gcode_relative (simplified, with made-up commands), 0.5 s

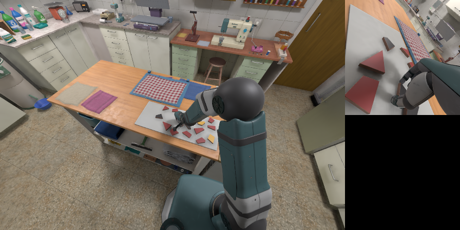R 464 310 24, 6 -3 -100, 75 66 2, 20, tips 14 22 125, 15 71 126, 6 43 74. Base. Head 19 53. Camera 10 198 733, 57 20 -80, 33 -94 0

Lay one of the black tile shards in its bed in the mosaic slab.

G91 G1 X-0.4 Y-0.3 Z14.0 A-0.5 B-0.5 C0.9 S19.9
M100 (thumb) 0.9 1.0 -0.1
